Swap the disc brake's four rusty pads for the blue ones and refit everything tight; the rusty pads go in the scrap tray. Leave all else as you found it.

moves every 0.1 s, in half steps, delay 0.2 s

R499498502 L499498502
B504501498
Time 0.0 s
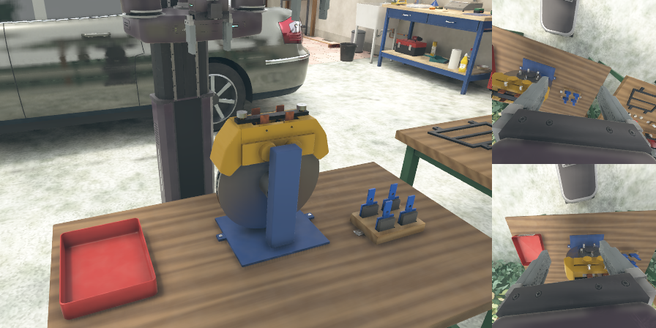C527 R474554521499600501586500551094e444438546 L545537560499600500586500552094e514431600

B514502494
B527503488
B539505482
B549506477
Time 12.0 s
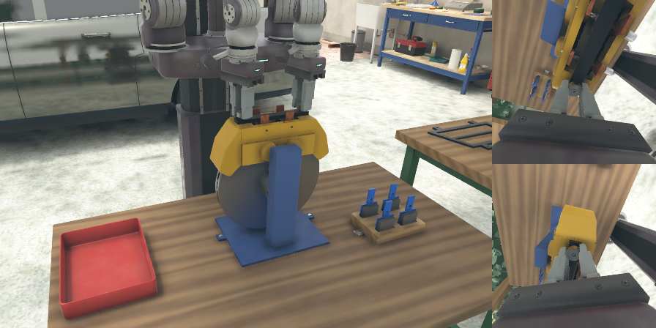C527 R496582473500600501417500555023e471465500 L534582488500600501428500569023e532463522

R496498503497434501500 L497498501498434499500
R497498501500476500500
R497498501500496500500
hold
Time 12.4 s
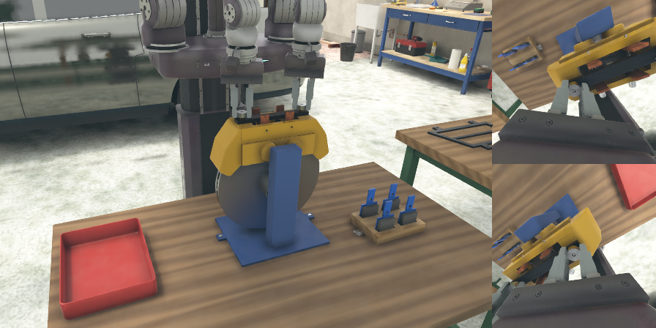C527 R496582473500600500400500498023e471465501 L534582488500600500401500515023e532463522

R497498501500500500512 L497498501500500500512
hold
hold
L499498502
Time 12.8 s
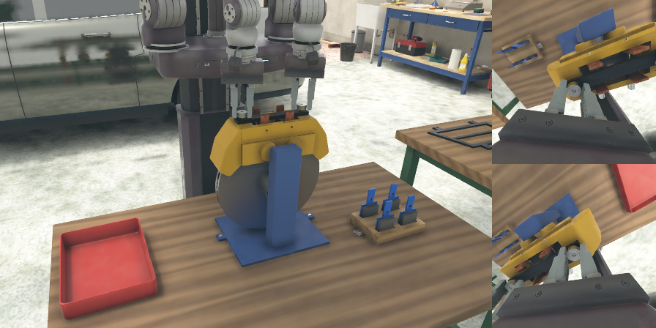C527 R496582473500600500400500497035e471465500 L534582488500600501401500515035e532464522

R501498503500508500500 L499498502498508499500
R501498503500546500500 L499498502498546499500
R499498502500588500500 L501498503500588500500
R499498502500608500500 L501498503500608500500
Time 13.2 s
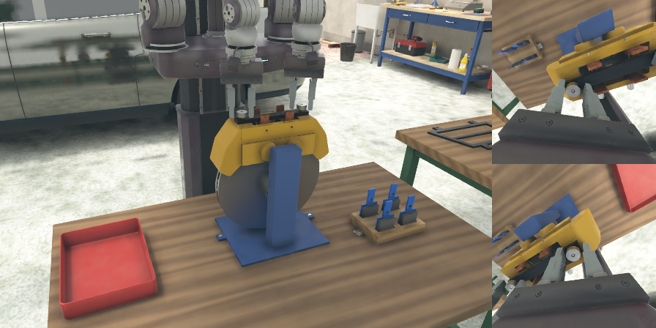C527 R496582473500600500401500511035e471465500 L533582488500600500404500529035e532463523

R499500502500610500500 L499500502500610500500
R499500502501610498500 L499500502500610500500
R499498502501612498500 L499498502500612500500
R499498502500614500500 L499498502501614498500
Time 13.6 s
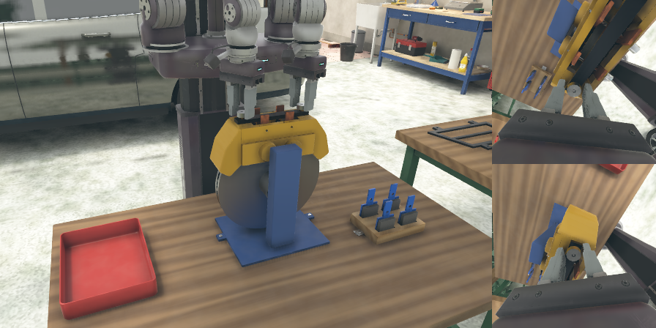C527 R496582472500600500439500579035e471466500 L534582488500600500454500589035e532464523

R498498503500610500500 L498498503501612498500
R498498503500610500500 L499498502500610500500
R499498502501612498500 L499498502500610500500
R499500502501612498500 L499500502500612500500
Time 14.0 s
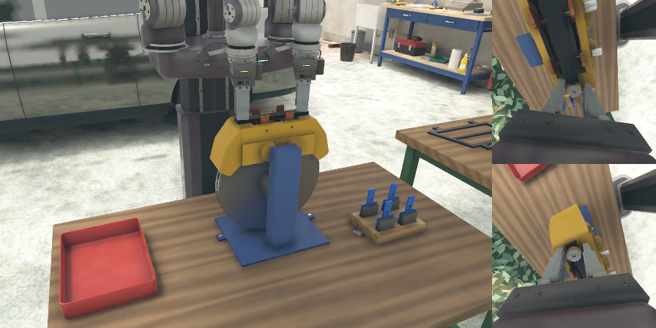C527 R496582473500600500507500600035e471465501 L533582488500600500525500597035e532464523

R499500502500612500500 L499500502500612500500
R499498502500612500500 L501498503500612500500
R499498502501612498500 L501498503500612500500
R499498502501612498500 L499498502498612499500
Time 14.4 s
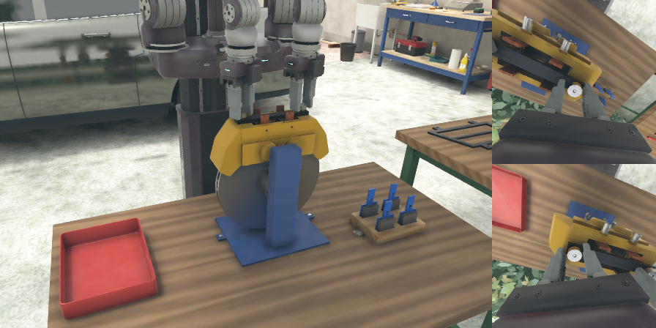C527 R496582473499600500578501562035e471466501 L534582488500600500588500548035e532464523

R499498502501612498500 L499498502499612497500
R501498503500610500500 L498498503501612498500
R499498502500610500500 L499498502501610498500
R499500502501612498500 L499498502500610500500
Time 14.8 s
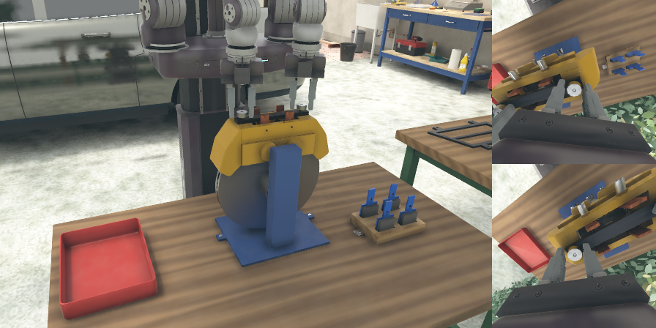C527 R496582473500600500597500475035e471466501 L534582488500600500591500458035e532464523

R499500502501612498500 L499498502500610500500
R499498502500610500500 L499500502500612500500
R499498502500610500500 L499500502498612499500
R500498504501610498500 L499498502498610499500
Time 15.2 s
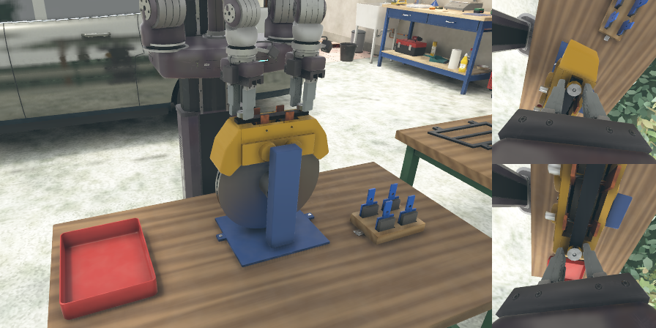C527 R496582472500600501556501417035e471466500 L534582488500600500540500408035e532464523

R500498504501612498500 L499498502501610498500
R499498502500612500500 L499498502501612498500
R499498502500604500500 L499498502500604500500
R499498502500568500500 L499498502500568500500
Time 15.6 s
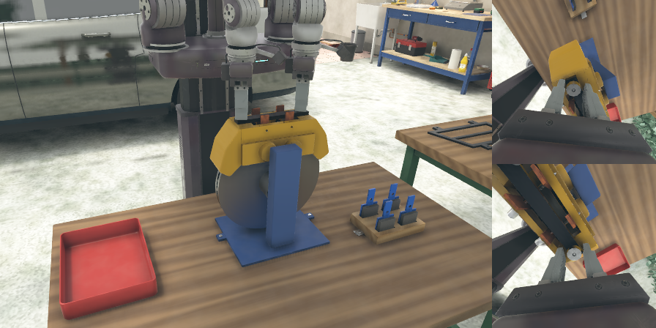C527 R496582473500600501477501403035e471466501 L533582488500600500461501408035e532464523

hold
hold
R499500502
R499500502498500499465 L501498503498500499465
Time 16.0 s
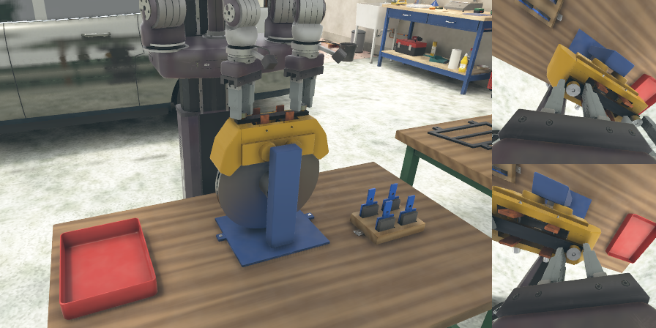C527 R496582473500600501441501419035e471466501 L533582488500600501428500431035e532464523

L502500501
R500500500500492500500 L500500500499492502500
R502500501500454500500 L500500500499454502500
R502500501499412502500 L500500500500412500500
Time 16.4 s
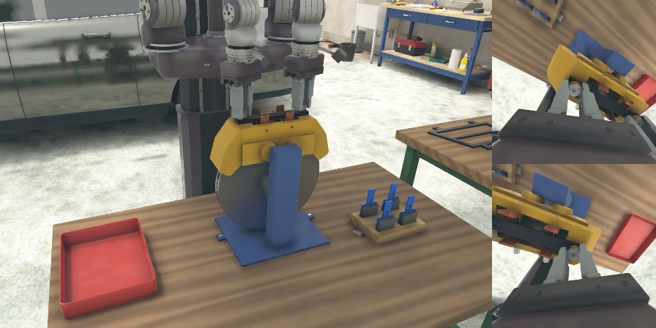C527 R496582473500600500441500419023e471466501 L534582488500600500428500431023e532464523

R502500501499392502500 L500500500500392500500
R502500501499386502500 L502500501500388500500
R501500503500388500500 L502500501500388500500
R501500503500388500500 L502500501499386502500
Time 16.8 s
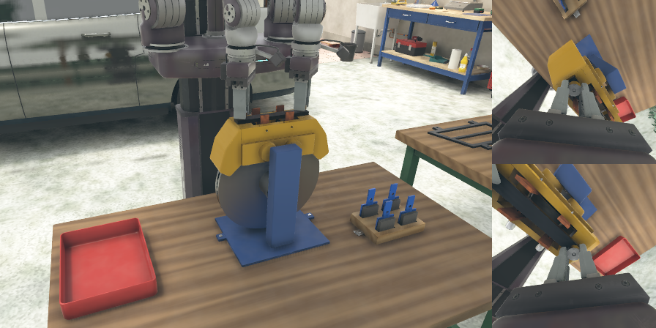C527 R496582472500600500500500400023e471466500 L534582488500600500482500402023e532464523

R501500503497388501500 L502500501499388502500
R501500503497388501500 L502500501500388500500
R500500504499388502500e499500502 L501500503500388500500e499496493
R500500504500388500500 L501500503500388500500
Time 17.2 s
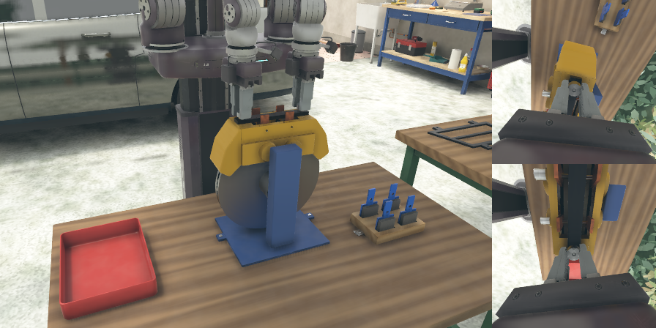C527 R496582472500600500574500433023e471466501 L534582488500600500560500420023e532464523

R500500504499388502500 L501500503500388500500
R499500506499388502500 L501500503500386500500
R499500506499388502500 L501500503499388502500
R497500505499388502500 L501500503499388502500
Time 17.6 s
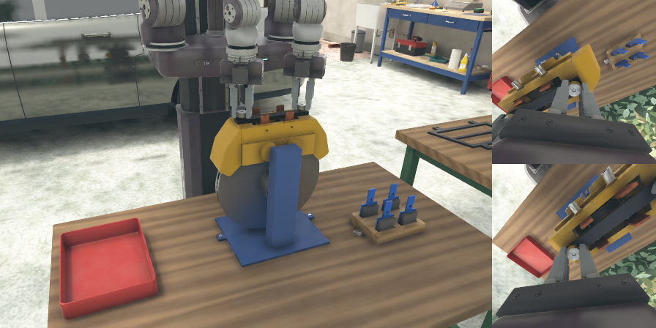C527 R496582472500600500600500509023e471466501 L534582488500600500600500490023e532463522

R497500505499390502500 L499500502499388502500
R497498505499390502500 L498500503500388500500
R495498504499388502500 L498500503500388500500
R495498504498388503500 L498500503499388502500
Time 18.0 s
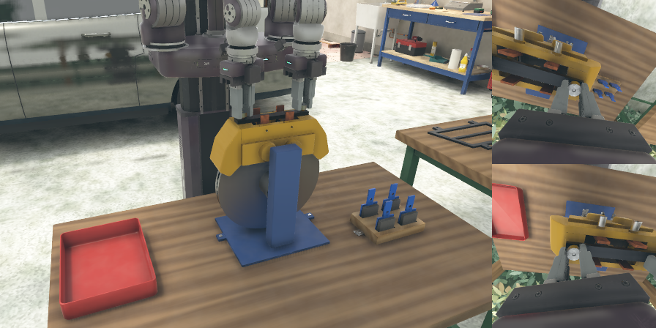C527 R497582472501600500561499579023e471466501 L534582488500600501574500567023e532463523

R496498503496390503500 L499500502499390502500
R496498503497388501500 L497500501500388500500
R495498502497388501500 L497500501498386499500
R495498502497388501500 L497500501498388499500
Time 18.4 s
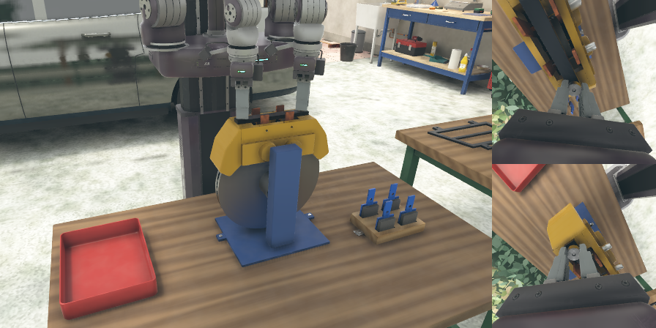C527 R497582473500600500483500599023e471466501 L534582488500600500501500600023e532464523

R496498500497388501500 L497498501500388500500
R496498500497388501500 L497498501500390500500
R496498500497390501500 L498498499498390499500
R497498501497396501500 L498498499498396499500
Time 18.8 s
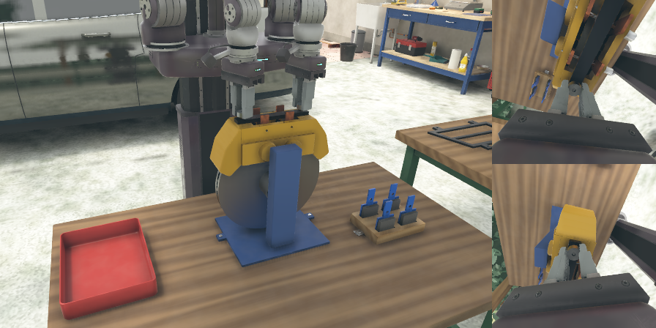C527 R497582473500600501416500555023e471466501 L534582488500600500427500569023e532464523

R498498499497434501500 L498498499498434499500
R498498499498474499500 L498500499498474499500
R498498499498496499500
hold
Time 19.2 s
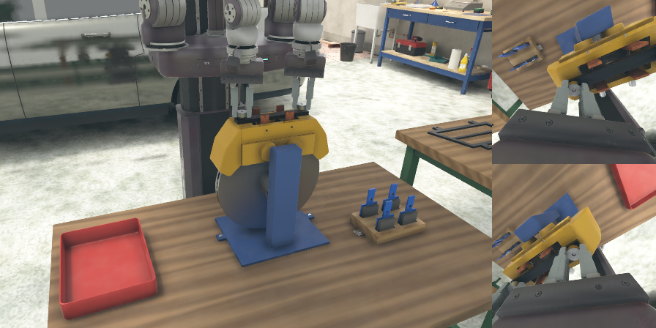C527 R496582473500600501400500497023e471466501 L534581488500600500401500515023e532464523

R498498499498502499512 L498500499500502500512
hold
hold
hold
